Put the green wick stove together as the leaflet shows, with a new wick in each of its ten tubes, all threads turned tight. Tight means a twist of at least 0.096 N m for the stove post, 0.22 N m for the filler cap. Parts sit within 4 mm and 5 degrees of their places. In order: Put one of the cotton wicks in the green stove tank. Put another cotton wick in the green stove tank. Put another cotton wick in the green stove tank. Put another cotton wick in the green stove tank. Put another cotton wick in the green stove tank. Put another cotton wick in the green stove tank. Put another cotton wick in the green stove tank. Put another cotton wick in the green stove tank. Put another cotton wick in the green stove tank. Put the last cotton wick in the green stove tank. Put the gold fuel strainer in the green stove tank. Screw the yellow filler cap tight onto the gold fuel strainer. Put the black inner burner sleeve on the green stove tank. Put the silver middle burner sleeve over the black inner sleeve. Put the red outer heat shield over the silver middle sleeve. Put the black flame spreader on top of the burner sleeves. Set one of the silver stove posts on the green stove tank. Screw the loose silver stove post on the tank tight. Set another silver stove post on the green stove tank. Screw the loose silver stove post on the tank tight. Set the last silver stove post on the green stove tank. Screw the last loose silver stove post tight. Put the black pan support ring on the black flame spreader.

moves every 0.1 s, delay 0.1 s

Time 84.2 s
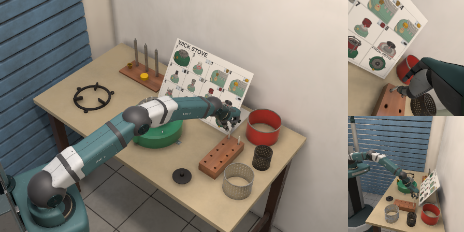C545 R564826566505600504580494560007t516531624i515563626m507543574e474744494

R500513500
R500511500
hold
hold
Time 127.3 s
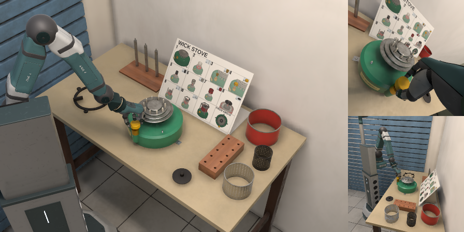C545 R464822568500600500595500530021t515521624i515572625m506545563e401691544

hold
hold
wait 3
R500501500
R499503500
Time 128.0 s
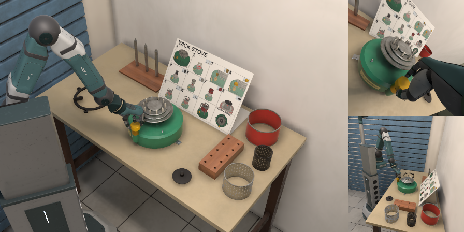C545 R464823568500600500595500530021t515521624i515572625m506545563e401691544

R499505501500500500500
R499506501
R500505500
R500505500
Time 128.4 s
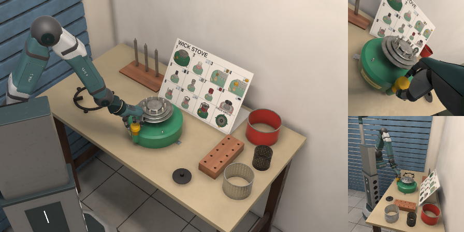C545 R464825568500600500595500530021t515521624i515572625m506545563e403692545

R500505500
R500505500
R500504500
hold
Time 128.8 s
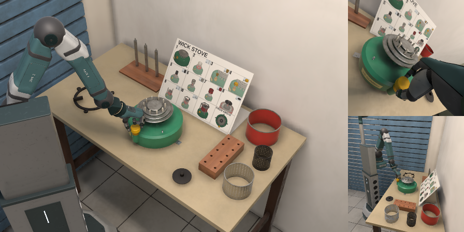C545 R464827568500600500595500530022t515521624i515572625m506545563e405693545

hold
Rt501505499i501495499m500500501
Rt500496500i500504500m500500502
Rt498495500i502505500m500500503
Rt491498500i508503500m500500503
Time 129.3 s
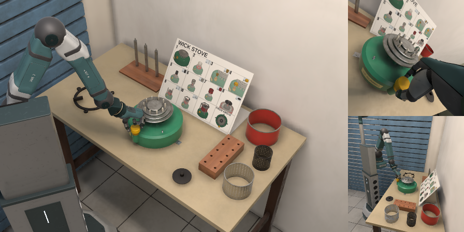C545 R464827568500600500595500530027t514518624i516576625m506545566e405693546

Rt485502500i515498500m500500503
Rt482507500i517493500
Rt487509500i513492500
Rt496511500i505492500m500500501
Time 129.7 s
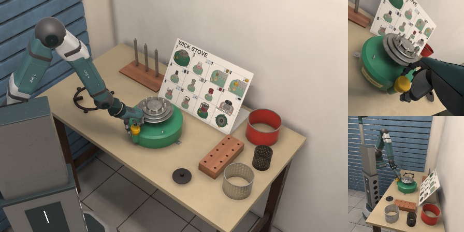C545 R464827567500600500595500530017t495524625i533567625m506545568e405693545

Rt505513500i498490498m500500501
Rt509514499i494488497
Rt511509500i494491497m500500501
Rt512508500
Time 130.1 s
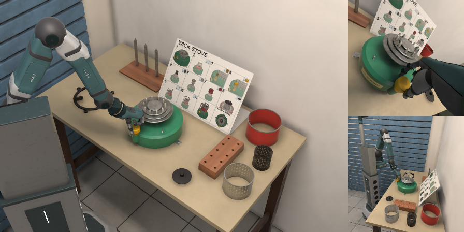C545 R464827568500600500595500530011t496528624i532565625m506544569e405693546

Rt512507500i493492497
Rt513507499i492493497m500500501
Rt514508499i491493497
Rt515508498i491492497
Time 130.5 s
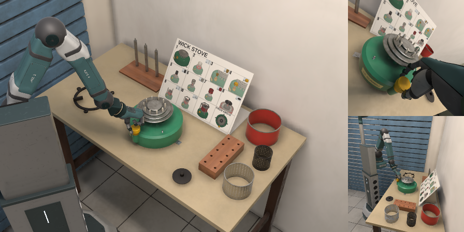C545 R464827568501600500595499530016t501524624i526568625m506544570e405693546

Rt515510498i492491497
Rt514511498i493490498
Rt512512498i495489498
Rt506499500i497502500
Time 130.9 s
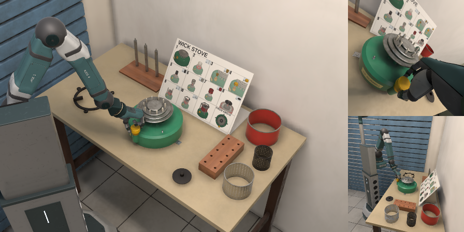C545 R464827568500600500595500530022t513521625i515572625m506544570e405693546

Rt503496500i499504500
Ri501505500
Rt495498500i505503500
Rt487501500i512499500
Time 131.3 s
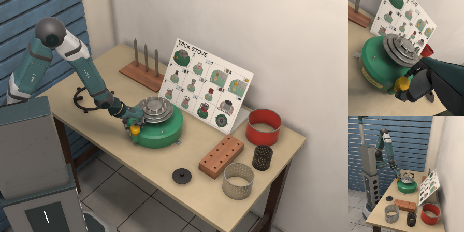C545 R464827568500600500595500530028t512517625i518576625m506544570e405693546

Rt482506500i517494500
Rt484508499i516492500
Rt493510499i509493499
Rt502512500i500491499
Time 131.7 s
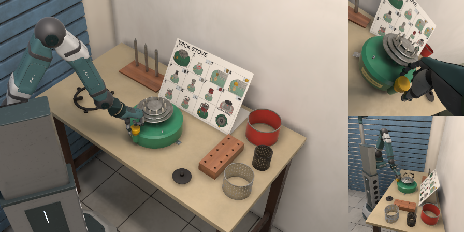C545 R464827568500600500595500530014t495526624i533566625m506544570e405693545

Rt508513500i495489498
Rt511509501i494491498
Rt511508500
Rt512508500i494492497
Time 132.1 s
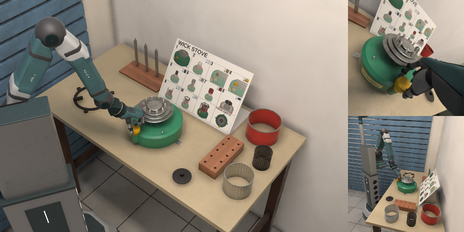C545 R464827568500600500595500530012t497527625i531565625m506544570e405693546

Rt512508499i493492497
Rt514508499i492493497
Rt514508498i491493497
Rt515509498i491492497
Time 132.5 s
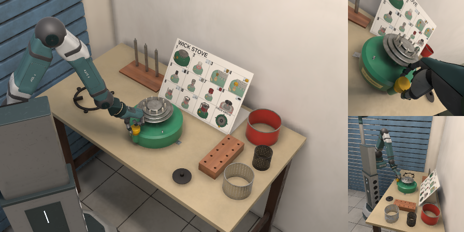C545 R464827568500600500595500530018t503523625i525569625m506544570e405693546

Rt514511498i492491498
Rt512512498i494489498
Rt507500500i496501500
Rt504498500i498503500
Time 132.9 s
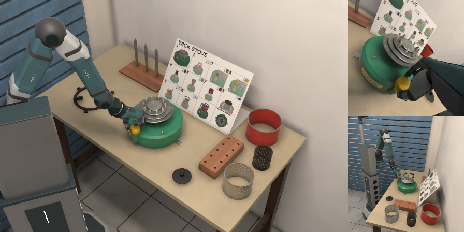C545 R464827568500600500595500530023t513520625i515572626m506544570e405693546

Rt502496500i499505500
Rt498497500i503503500
Rt491500500i510500500
Rt484504500i516496500
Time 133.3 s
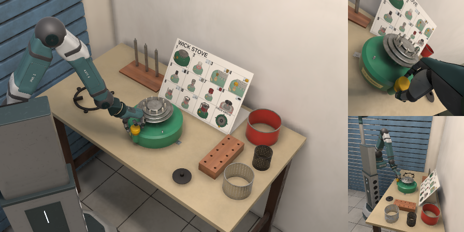C545 R464827568500600500595500530027t509517625i521575626m506544570e405693546

Rt482508499i517492499
Rt488509499i511493499
Rt498511500i503492499
Rt506513500i497490498
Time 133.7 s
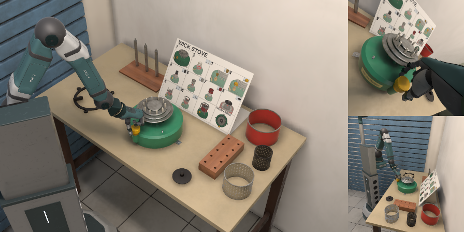C545 R464827568501600500595499530013t495527625i533566625m506544570e405693545

Rt509513500i494488498
Rt511508500i495491498
Rt512507500i494491498
Rt513507500i493492497
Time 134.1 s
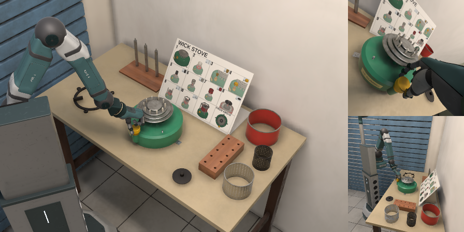C545 R464827568500600500595499530012t496527624i531565625m506544570e405693546

Rt514507499i492493497
Rt515508499i492493497
Rt516509498i492492497
Rt515510498i492491497
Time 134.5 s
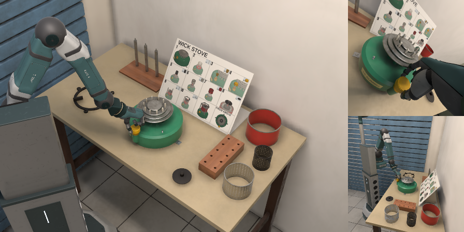C545 R464827568500600500595500530020t505522624i522570625m506544570e405693546

Rt514511498i493490498
Rt512512498
Rt506499500i497502500
Rt504496500i499504500
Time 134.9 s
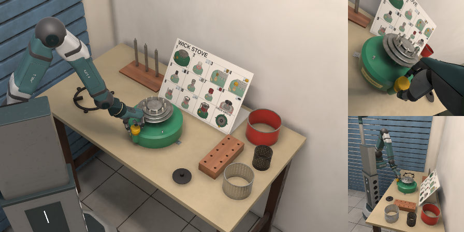C545 R464827568501600500595500530023t512520625i515572625m506544570e405693546

Rt502496500i501504500
Rt495498500i507502500
Rt487502500i514498500
Rt482507500i517494500
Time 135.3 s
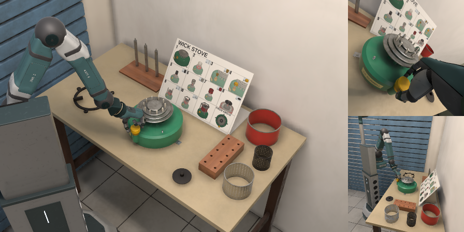C545 R464827568500600500595500530027t508517625i522575626m506544570e405693546

Rt486509499i514492499
Rt494511499i507493499
Rt503512500i499491499
Rt508513500i495489498
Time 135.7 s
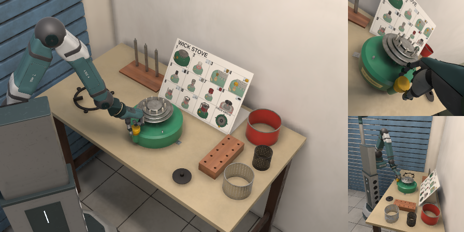C545 R464827568500600500595499530011t496528625i533565625m506544570e405693545

Rt510509501
R500501500t511508500i494492498
Rt512507500
Rt513507499i492493497
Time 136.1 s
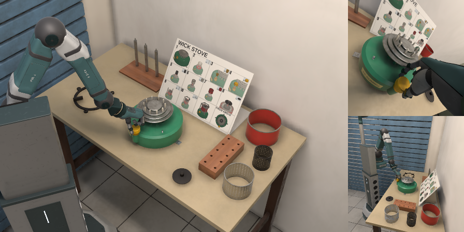C545 R464827568500600500595500530013t498527625i531565625m506544570e405693546

Rt514508499i492493497
Rt515509498i491493497
Rt514510498i491492497
Rt514511497i493491497
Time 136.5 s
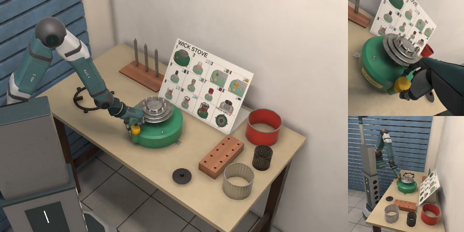C545 R464827568500600500595500530020t508522625i520571625m506544570e405693546

Ri495490497
Rt505500500i496501500
Rt503497500i498504500
Rt502496500i499505500
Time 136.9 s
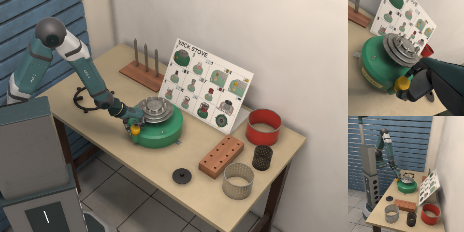C545 R464827568500600500595500530024t513520625i515573625m506544570e405693546

Rt497497500i504503500
Rt489500500i511500500
Rt483505500i517495500
Rt483509499i516492500
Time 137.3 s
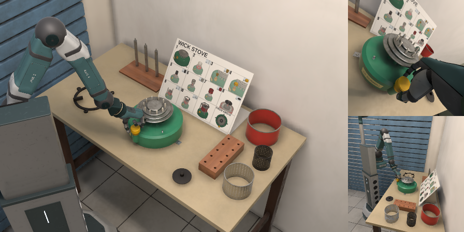C545 R464827568500600500595500530025t504518625i524573625m506544570e405693546

Rt491510500i510493500
Rt500511500i502492499
Rt508513500i496489498
Rt509512500i494489498
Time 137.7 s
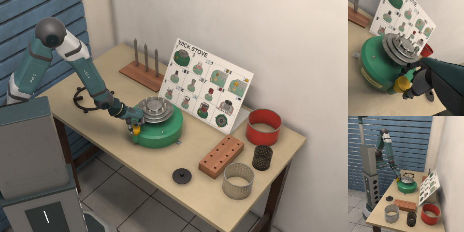C545 R464827568501600500595499530011t495528625i533565625m506544570e405693545

Rt511508500i495491498
Rt512507500i494492497
Rt513507500i493492497
Rt514507499i492493497
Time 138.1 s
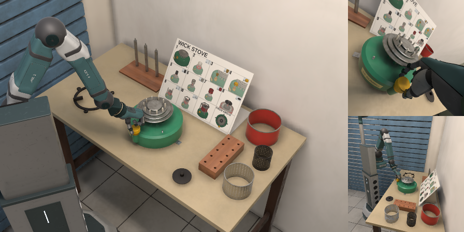C545 R464827568500600500595500530013t498527624i530566625m506544570e405693546

Rt515508498i491493497
Rt515509498i491492497
Rt515510498i492491497
Rt513512498i494490498
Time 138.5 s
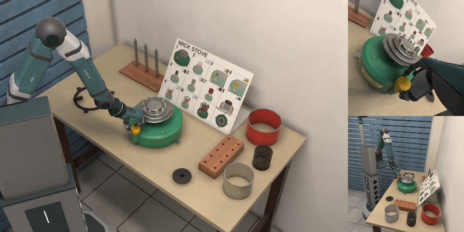C545 R464827568500600500595500530021t508521625i518571625m506544570e406693546

Rt511513498
Rt505499500i498502500
Rt503496500i499505500
Rt501496500i502504500
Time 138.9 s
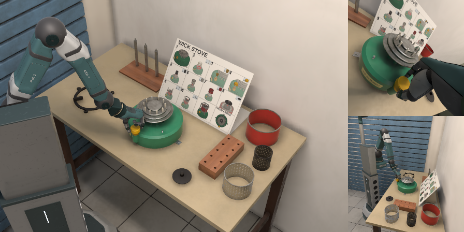C545 R464827568500600500595500530025t513519625i515574625m506544570e405693546

Rt493499500i508501500
Rt485503500i515497500
Rt482508500i517493500
Rt488509500i513492500
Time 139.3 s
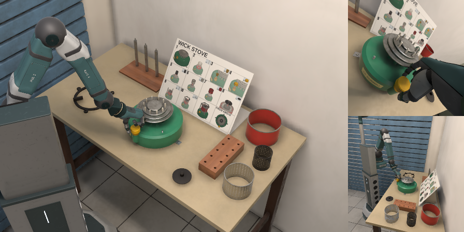C545 R464827568500600500595500530023t500520625i528571625m506544570e405693546

Rt497511500i505492500
Rt505513500i498490498
Rt509513499i494489497
Rt511509500i494491497
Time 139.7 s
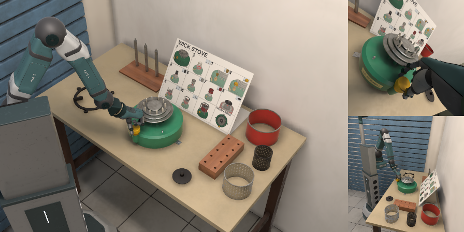C545 R464827568500600500595500530011t496528625i533564625m506544570e405693546

Ri494492498
Rt511507500i493493498
Rt513508499i493493497
Rt514508499i492493497
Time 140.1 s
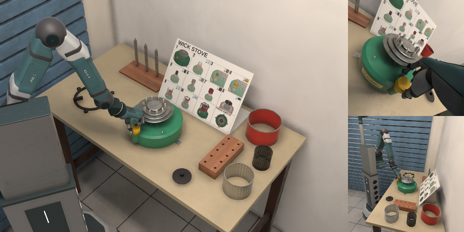C545 R464827568500600500595500530015t499525625i528567625m506544570e405693546

Rt515509498i492492497
Rt514510498i491492498
Rt513511497i492490497
Rt511512497
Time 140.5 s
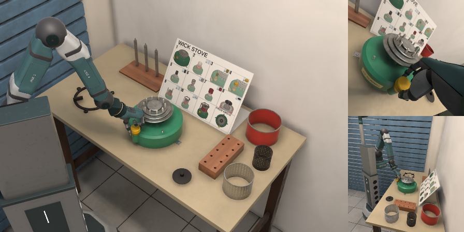C545 R464827568500600500595500530021t510521625i518571625m506544570e406693546

Rt505499500i497502500
Rt502497500i499505500
Rt501496500i500505500
R500500500t495498500i505503500
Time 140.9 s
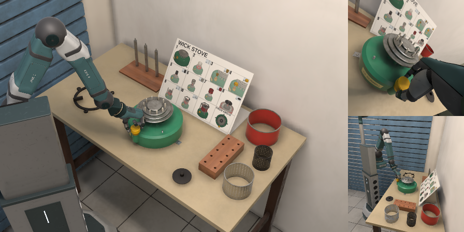C545 R464827568500600500595500530026t514518625i515575625m506544570e405693546

Rt488501500i513499500
Rt482506500i517494500
Rt484508499i516492500
Rt492510500i508493500
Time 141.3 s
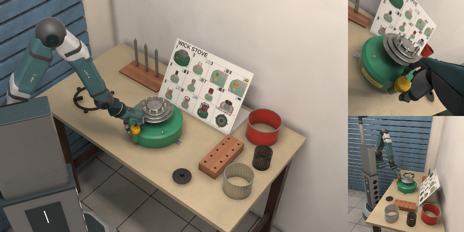C545 R464827568500600500595500530018t495523625i532568625m506544570e405693546

Rt502512500i500491499
Rt508514500i495489498
Rt511510500
Rt511508500i494491497
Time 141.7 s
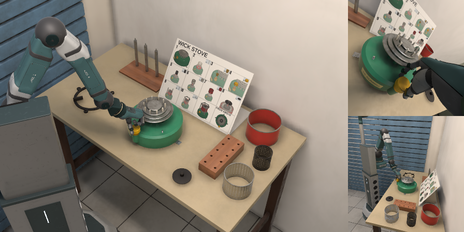C545 R464827568500600500595499530011t496528625i532565626m506544570e406693546

Rt512507500i494492497
Rt513507500i493493497
Rt514508499i492493497
Rt515508498i491493497
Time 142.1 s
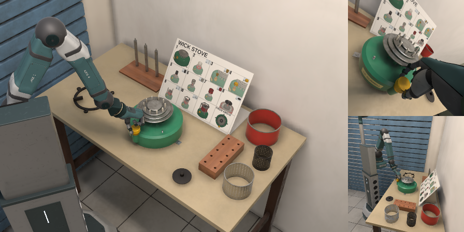C545 R464827568500600500595500530017t501524625i526568625m506544570e406693546

Rt515509498i491492497
Rt515511498i492490498
Rt513512498i494489498
Rt507500500i496501500
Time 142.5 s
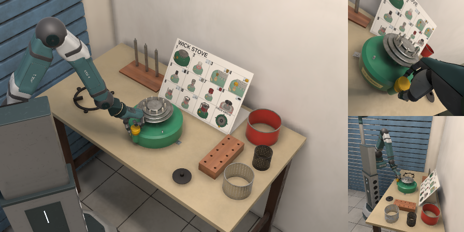C545 R464827568500600500595500530022t510521625i516572626m506544570e406693546

Rt505498500i499503500
Rt503496500i500504500
Rt499498500i503503500
Rt491500500i510500500
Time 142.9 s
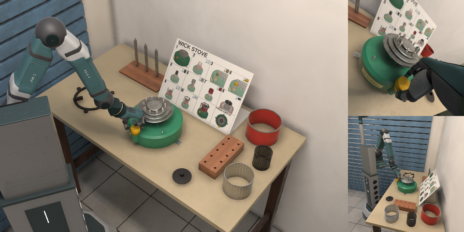C545 R464827568500600500595500530027t514517625i515576626m506544570e406693546

Rt484504500i516496500
Rt482508499i517492499
Rt488509499i511493499
Rt498511500i503492499
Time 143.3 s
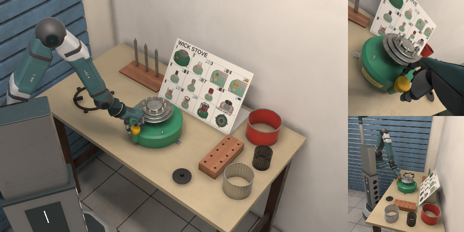C545 R464827567500600500595499530017t495523624i532568625m506544570e406693545

Rt507513500i497490498
Rt510513500i495489498
Rt511508500i495491498
Rt511507500i494492498
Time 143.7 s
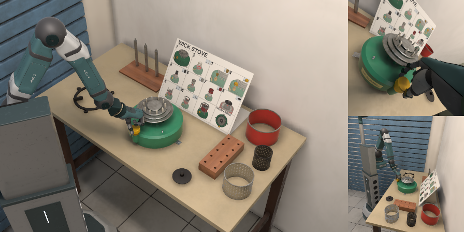C545 R464827568501600500595499530011t496529624i532565625m506544570e406693546

Rt512507500i493493498
Rt513507499i492493497
Rt515508499i492493497
Rt515509498i491492497
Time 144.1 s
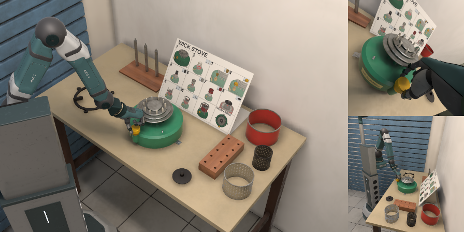C545 R464827568501600500595499530018t502523625i525569625m506544570e406693546

Rt515510498i492491497
Rt514511498i493490498
hold
Rt505499500i497502500
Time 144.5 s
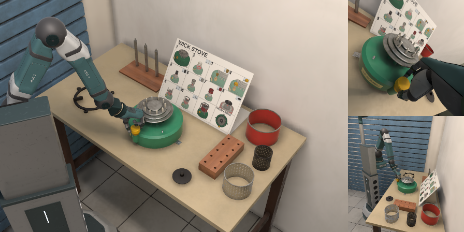C545 R464827568500600500595500530021t512521625i515571625m506544570e406693546

Rt503496500i499505500
Rt501496500i501505500
Rt495498500i507503500
Rt486502500i514498500
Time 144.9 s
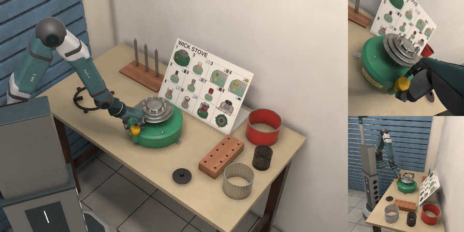C545 R464827568500600500595500530028t511517625i519576626m506544570e406693546

Rt482507500i518493500
Rt486509499i514491499
Rt495510499i507493499
Rt504512500i499491499
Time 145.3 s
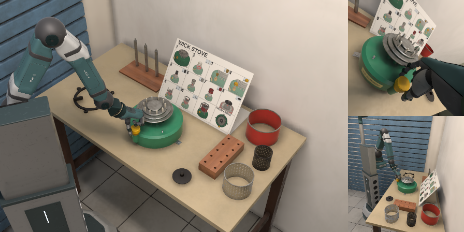C545 R464827568500600500595499530013t495527624i533565625m506544570e406693545

R500501501t508513500i495489498
Rt510509501i494491498
Rt511508500
Rt512507500i493492497
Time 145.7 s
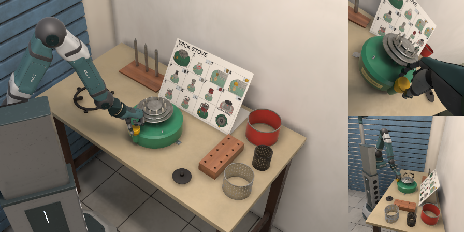C545 R464827568500600500595500530012t497527625i531565626m506544570e406693546

Rt513507499i493493497
Rt514508499i492493497
Rt515508498i492492497
Rt515510498i491492497
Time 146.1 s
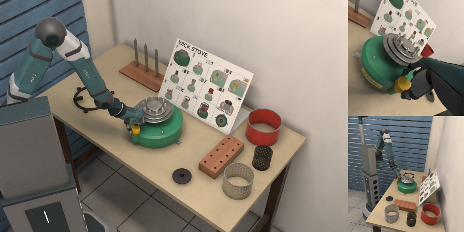C545 R464827568500600500595500530019t504523625i524570625m506544570e406693546

Rt514511498i492490498
Rt512512498i494489498
Rt506500500i496501500
Rt504497500i499503500
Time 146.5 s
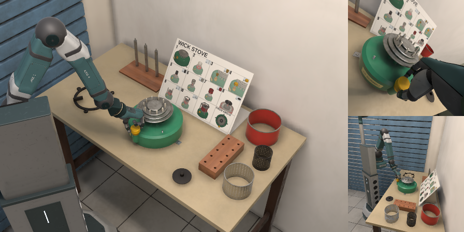C545 R464827568500600500595500530023t512520625i515572626m506544570e406693546

Rt502496500i500505500
Rt497498500i504503500
Rt489501500i511500500
Rt483505500i517495500
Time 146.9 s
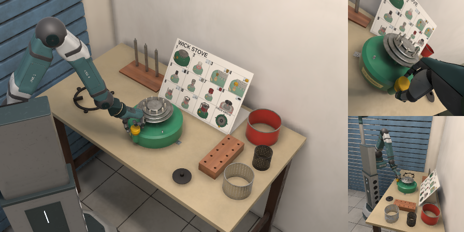C545 R464828568500600500595500530028t510517625i519576626m506544570e406693546

Rt483508499i516492499
Rt491509499i510492499
Rt500511500i502492499
Rt507513500i496489498
